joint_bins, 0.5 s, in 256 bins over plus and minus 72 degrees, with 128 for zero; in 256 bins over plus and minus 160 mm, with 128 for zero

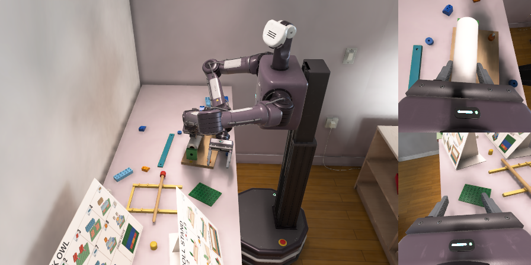R joints 78 17 -116 115 -2 -24 -103, 317 207 123, 14 85 -51, 99 -17 0, 80. L joints 96 25 -121 100 -26 16 -111, 432 -65 89, -11 -60 -79, -98 18 0, 57. Torso joints 699. Base. Camera 338 1364 1177, 5 -80 -60, -100 -5 -1

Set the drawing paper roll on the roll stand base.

128 128 128 128 128 128 128 186 121 125 125 122 132 126 123 122 128 128 128 128
